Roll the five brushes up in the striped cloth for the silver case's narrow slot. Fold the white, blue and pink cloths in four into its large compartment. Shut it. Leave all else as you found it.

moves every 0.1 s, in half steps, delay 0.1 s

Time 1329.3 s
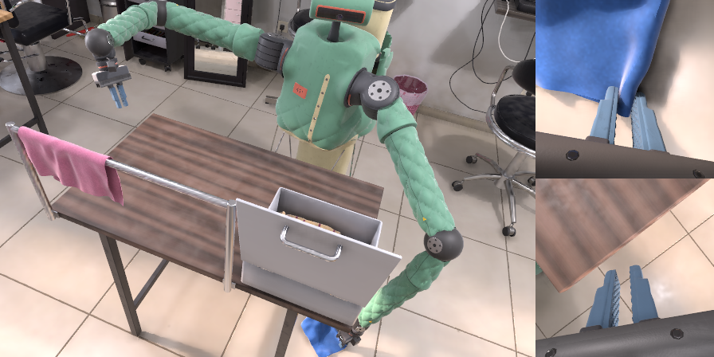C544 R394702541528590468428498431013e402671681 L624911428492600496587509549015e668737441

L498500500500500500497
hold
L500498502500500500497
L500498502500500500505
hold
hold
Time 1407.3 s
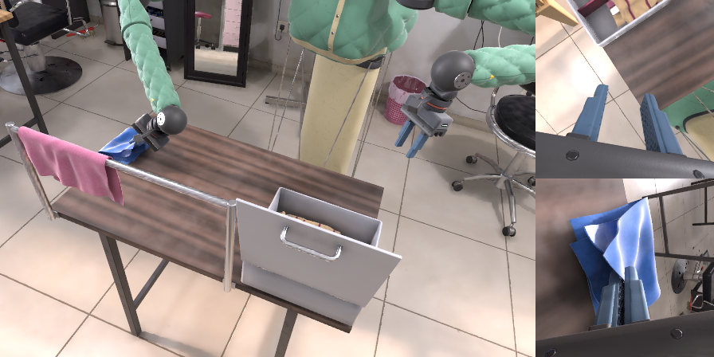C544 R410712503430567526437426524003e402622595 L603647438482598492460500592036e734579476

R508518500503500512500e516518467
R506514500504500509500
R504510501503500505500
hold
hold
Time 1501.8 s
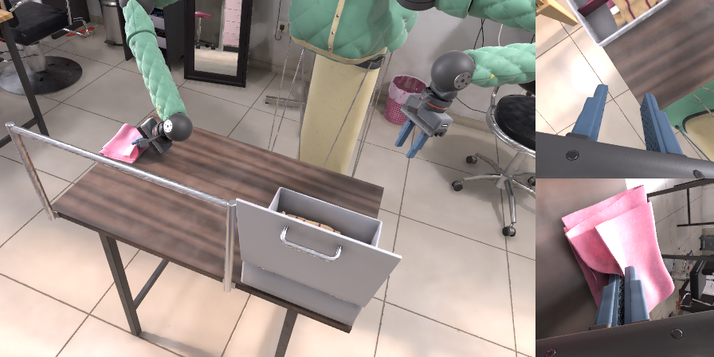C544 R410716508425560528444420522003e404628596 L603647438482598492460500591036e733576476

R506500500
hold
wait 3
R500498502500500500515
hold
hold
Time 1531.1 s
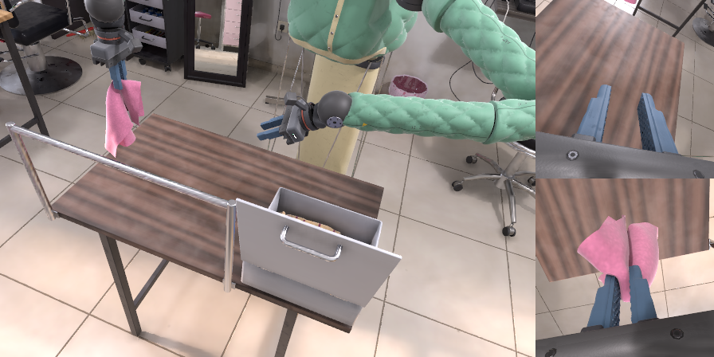C544 R418644481501600500465500406011e394597606 L513657460423558526521484596030e678609434

L419516515500506525500e425560490
L423514514500502523500e426558494
L423518514500502523500
L421518512502502522500
L424520511501502520500
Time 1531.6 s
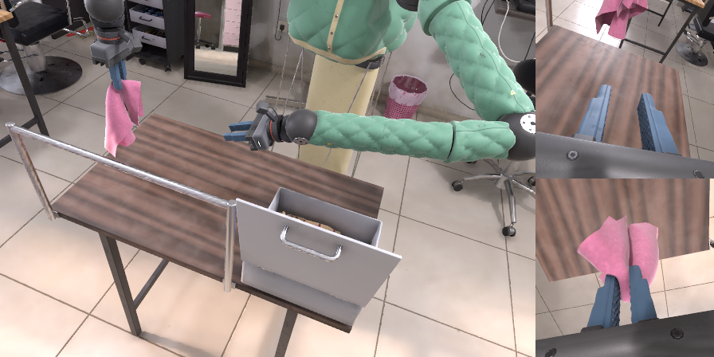C544 R418644481501600500465500406011e394597606 L489662463414539532531490595030e661623432

L431518512501500520500
L437518510501500518500
L441518511501500518500
L447516510500500516500
L453516508500500515500e450588546
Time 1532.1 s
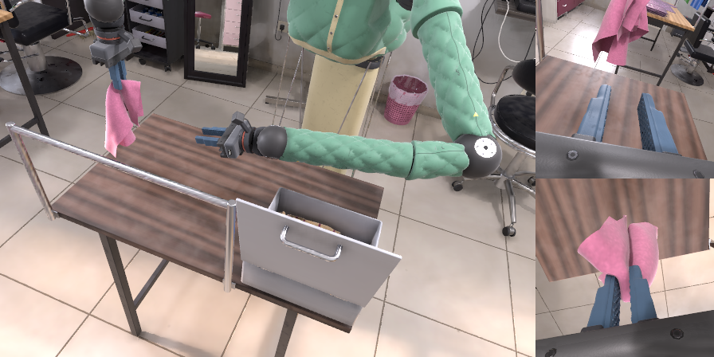C544 R417644481501600500465500406011e394597606 L472667464409524534534494594030e646644438

L458512505499500513500e454578545
L462512506501500512500e456572546
L469508506501500510500
L474506505500500508500
L480506503500500508500
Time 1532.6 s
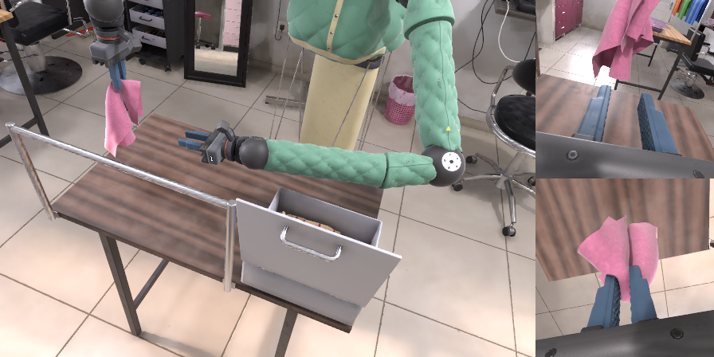C544 R417644481501600500465500406011e394597606 L459672466407512535535499594030e636662448

L486504503501500506500
L494500501
hold
hold
hold
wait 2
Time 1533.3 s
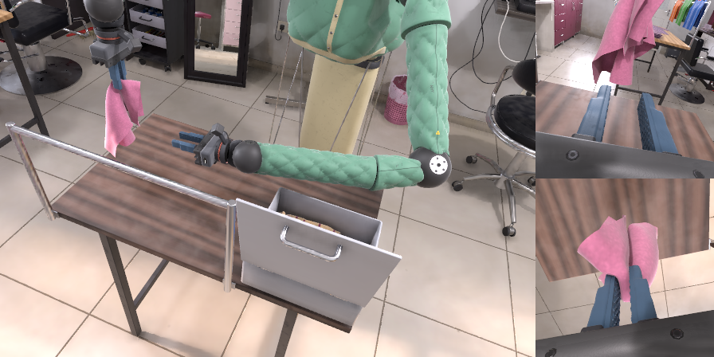C544 R417644481501600500465500406011e394597606 L455673466407509535535499594030e633668453

L504496499
hold
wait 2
L493494504500500500495
L481490507
L471486509498500500495
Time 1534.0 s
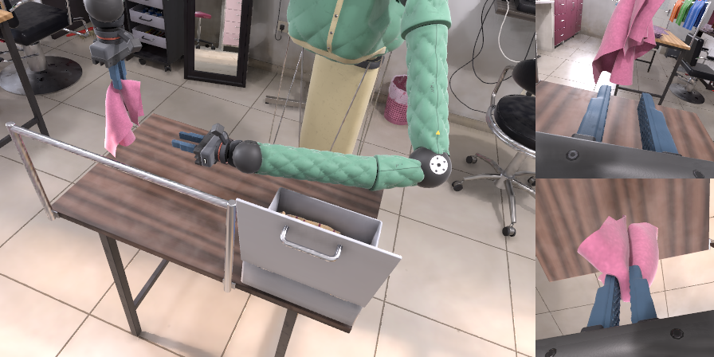C544 R417644481501600500465500406011e394597606 L454673466407509535535499594025e632668452

L466484511
L462480512e449496494
L462482514e449494494
L466482511e451494496
L468482510e454496499
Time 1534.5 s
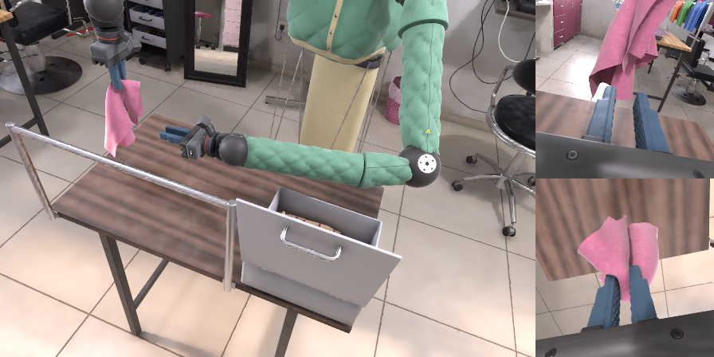C544 R417644481501600500465500406011e394597606 L446670469407509535535500594020e623666450

L474486511e459498500
L477488508e464500503
L485490506e470504504
L489490505e477506506
Le483508506
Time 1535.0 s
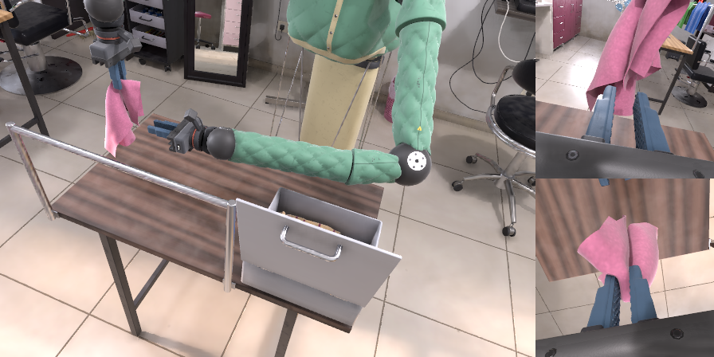C544 R417644481501600500465500406011e394597606 L437667471407509535535500594020e615663448

L500494502
hold
hold
hold
L497496503
L489498507
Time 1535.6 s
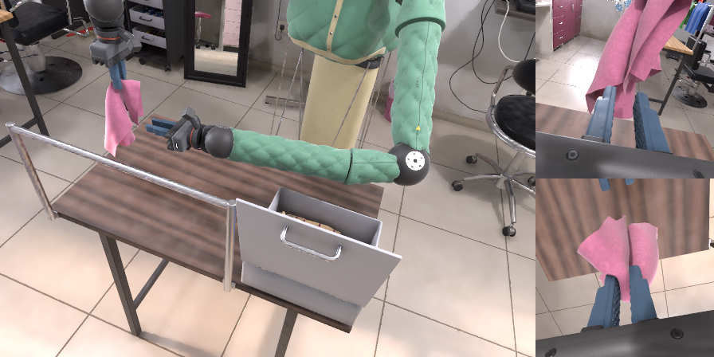C544 R417644481501600500465500406011e394597606 L436667471407509535535500594020e614663448

L484498510
L480496509e468508510
L478496510e466506511
L478496510e466508513
L482496511e468508512
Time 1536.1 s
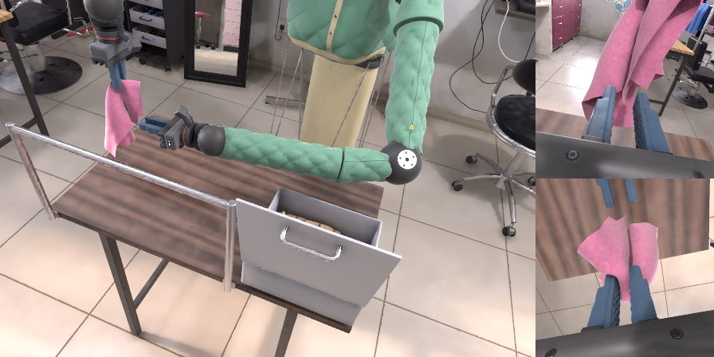C544 R417644481501600500465500406011e394597606 L431667473407509535535500594020e609663448

L487496507e474508511
L491496504e478510512
L493496504e481512513
Le485510512
hold
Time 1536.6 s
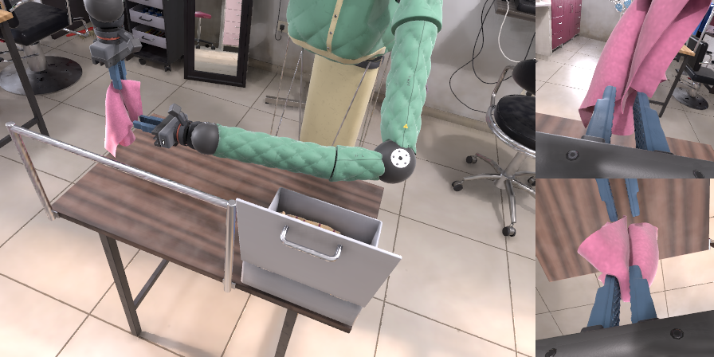C544 R417644481501600500465500406011e394597606 L427667475407509535535500594020e605662449

hold
hold
L502496501500500500497
hold
L502496501500500502497
hold
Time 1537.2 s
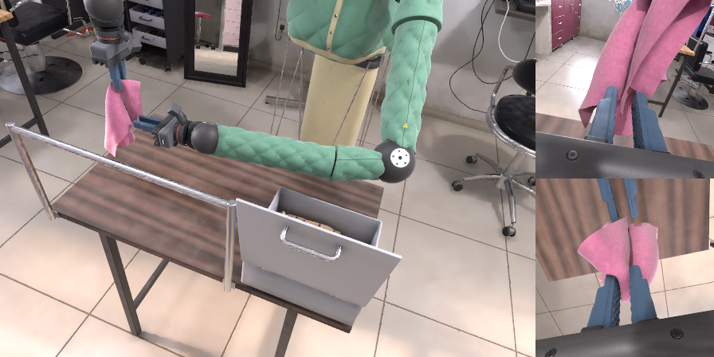C544 R417644481501600500465500406011e394597606 L427667475407509535535500594014e605662449

L505496503500500500497
hold
L502496501500500500497
hold
L502496501500500500497
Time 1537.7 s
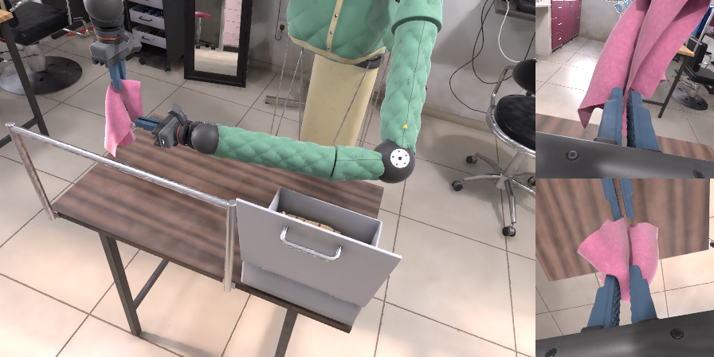C544 R417644481501600500465500406011e394597606 L427667475407508535535500594007e605663449

hold
hold
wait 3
L508490500499500496500
L514484497496500491500e493442456
L519478493494500485500e493404434
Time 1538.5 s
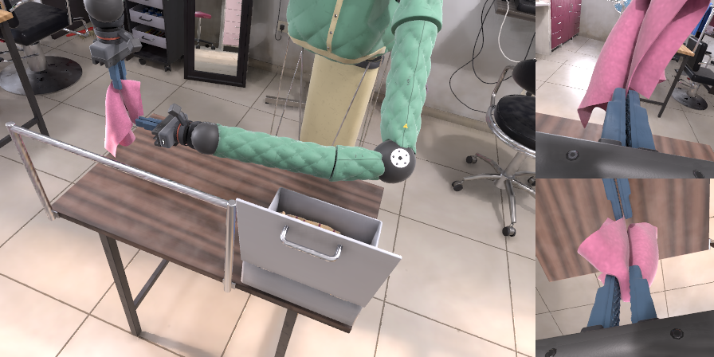C544 R417644481501600500465500406011e394597606 L427667475407510535535499594002e605661448

L523476492493500481500e493392434
L525468494490500478500e491386440
L528466495489502474500e487384450
L526464495489500474500
L522466496491500473500
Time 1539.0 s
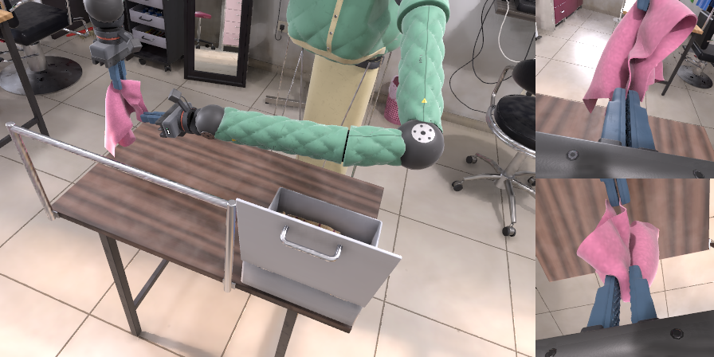C544 R417644481501600500465500406011e394597606 L433661472410528534536500593002e605629429

L516468498491500471500
L512466499489500472500
L508464500489500474500
L508464500489500474500e463432491
R504496501500500502505 L509464502489500472500e459432494
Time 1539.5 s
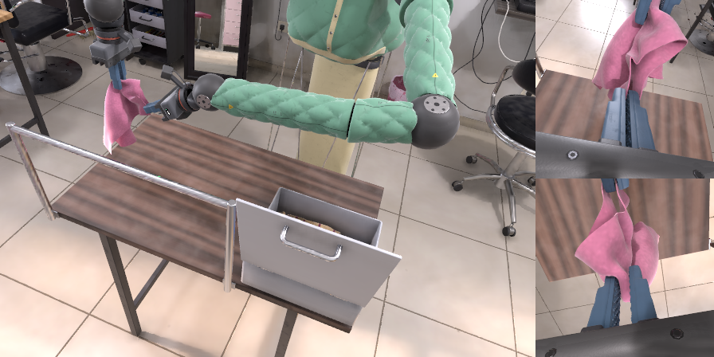C544 R417644481501600500465500406010e394597606 L436653471420551530535500594002e602610424

R504496501500500502505 L509462502489500474500e460440498
L509462502491500473500e459442500
R502498501500500500505 L508464500491500473500
R502496500 L508464500490500476500
L508468500490500478500
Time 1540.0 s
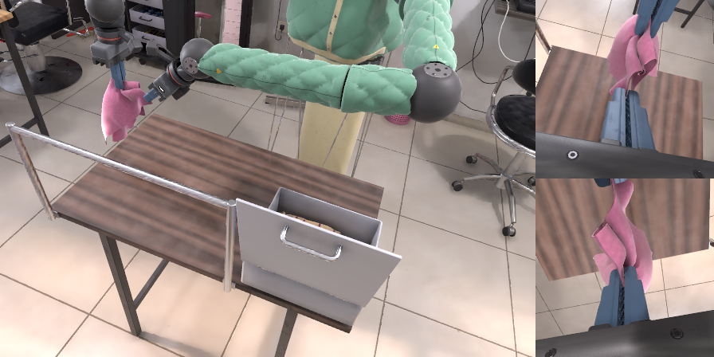C544 R417644481500600500465500406002e394597606 L437644471435572525535499594002e594591422

L508472498493500481500
L506476499494500485500
L506482500495500489500
R504496501 L506486500496500491500
hold
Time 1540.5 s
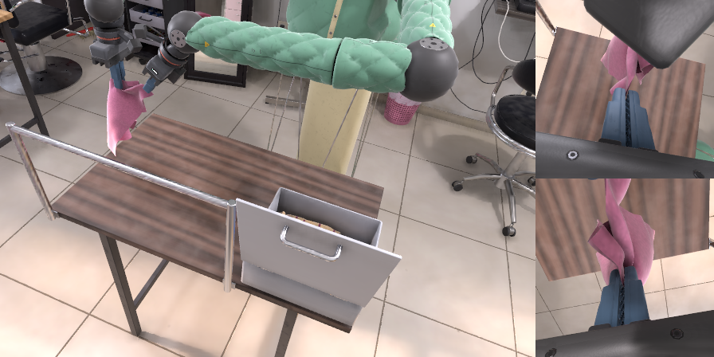C544 R417644481501600500465500406002e394597605 L438638471447582520535500594002e589581423

L502494501500500498500
hold
hold
hold
hold
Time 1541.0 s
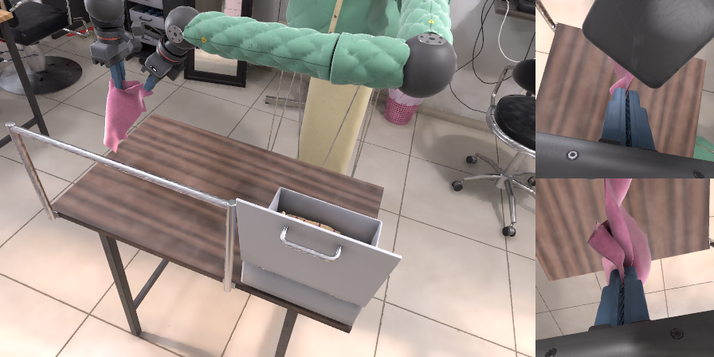C544 R417644481501600500465500406002e394597606 L438637471449584519535500594002e587580423

hold
hold
hold
hold
hold
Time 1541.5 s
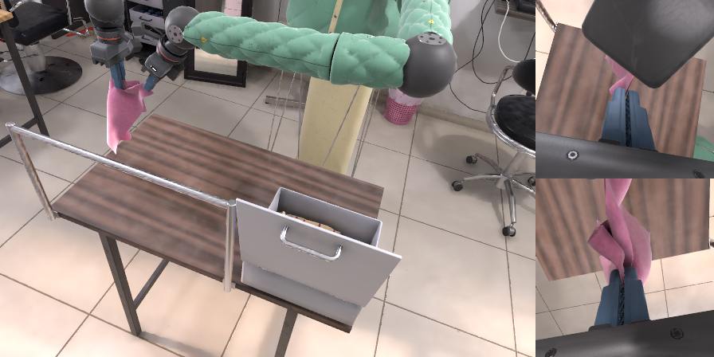C544 R417644481501600500465500406002e394597606 L438637471449584519535500594002e587580423

hold
hold
hold
hold
hold
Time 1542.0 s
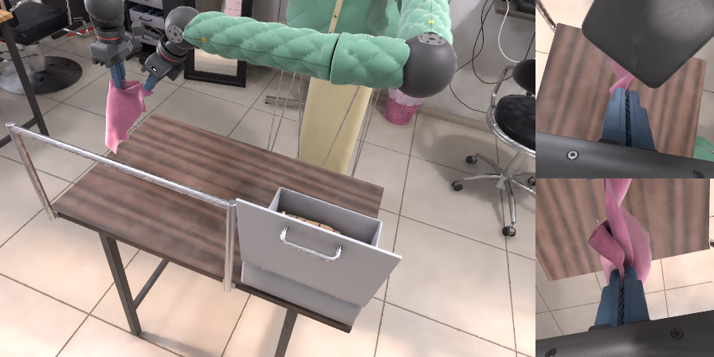C544 R417644481501600500465500406002e394597606 L438637471449584519535500594002e587580423

hold
hold
hold
hold
hold
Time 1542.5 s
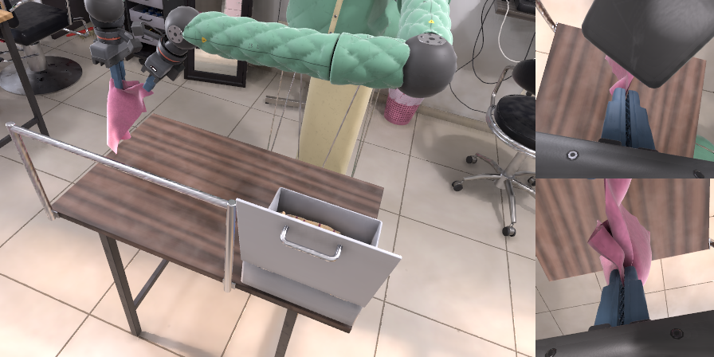C544 R417644481501600500465500406002e394597606 L438637471449584519535500594002e587580423

hold
hold
hold
hold
hold
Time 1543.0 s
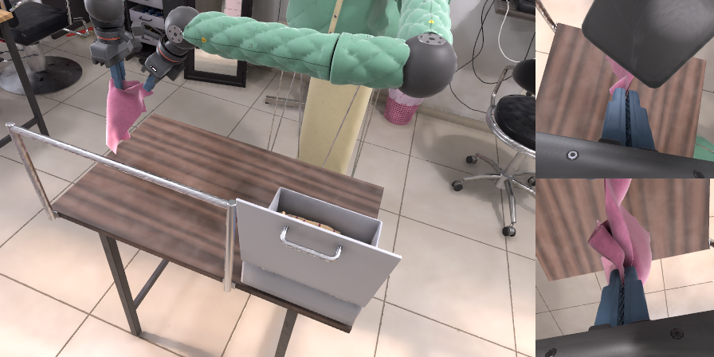C544 R417644481501600500465500406002e394597606 L438637471449584519535500594002e587580423

hold
hold
hold
hold
hold
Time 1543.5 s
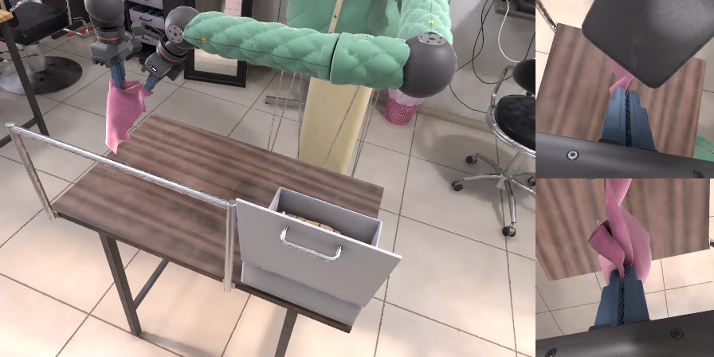C544 R417644481501600500465500406002e394597606 L438637471449584519535500594002e587580423

hold
hold
hold
hold
hold
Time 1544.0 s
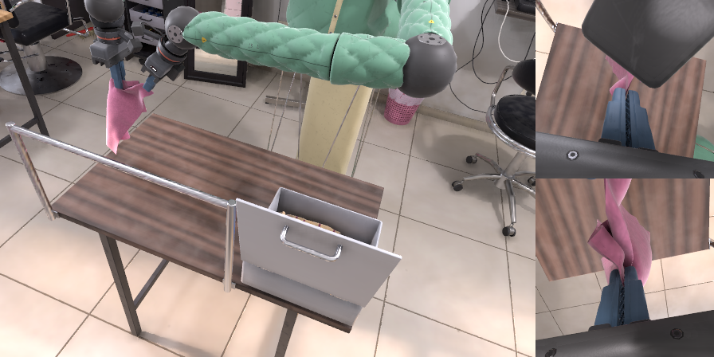C544 R417644481501600500465500406002e394597606 L438637471449584519535500594002e587580423

hold
hold
hold
hold
hold
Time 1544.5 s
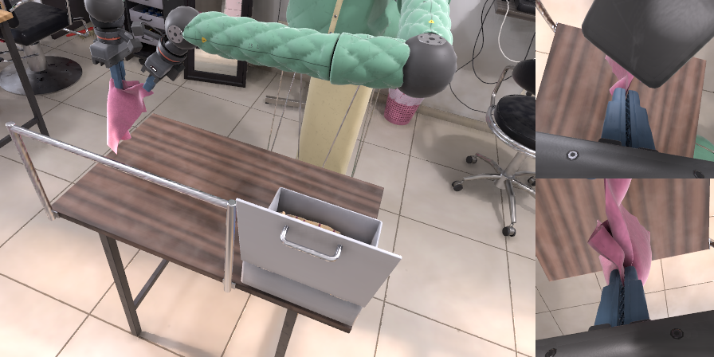C544 R417644481501600500465500406002e394597606 L438637471449584519535500594002e587580423

hold
hold
hold
hold
hold
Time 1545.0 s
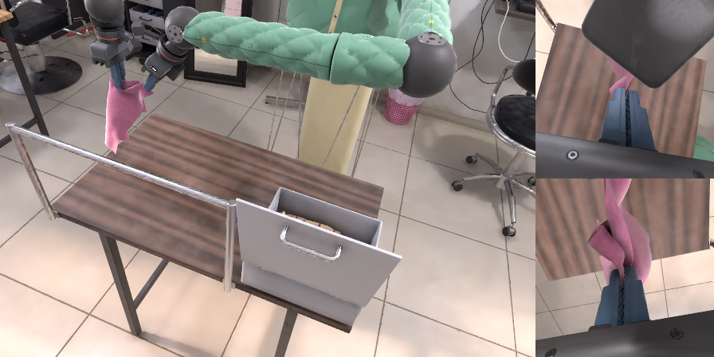C544 R417644481501600500465500406002e394597606 L438637471449584519535500594002e587580423

hold
hold
hold
hold
hold
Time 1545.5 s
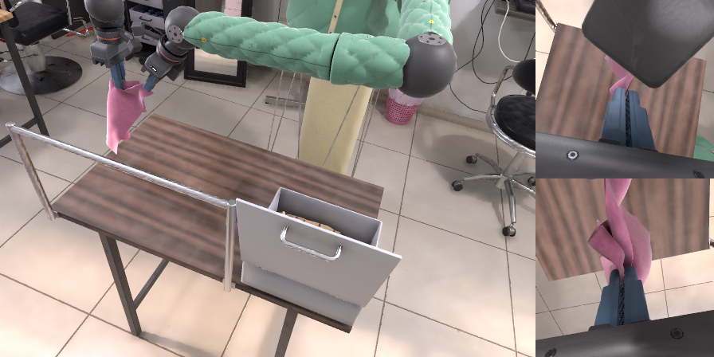C544 R417644481501600500465500406002e394597606 L438637471449584519535500594002e587580423

hold
R504498501500500500537
hold
hold
hold
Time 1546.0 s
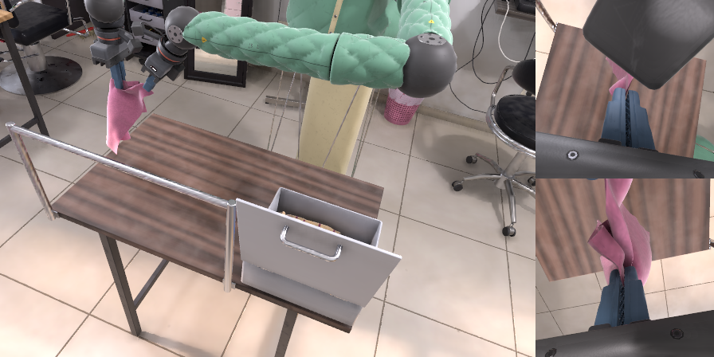C544 R418644481501600500465500406006e394597606 L438637471449584519535500594002e587580423

hold
hold
hold
hold
hold
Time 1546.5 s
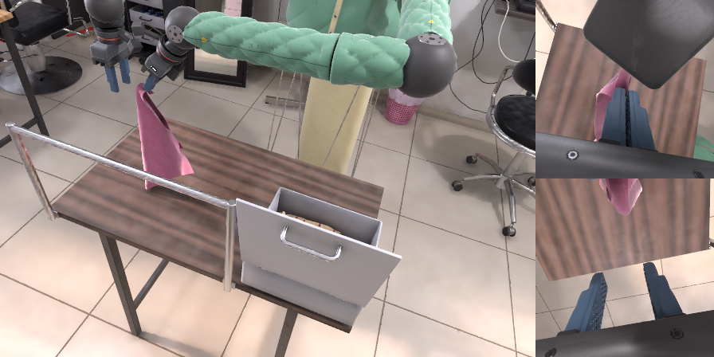C544 R418644481501600500465500406039e394597606 L438637471449584519535500594002e587580423

hold
R504494499
R506494499
hold
hold
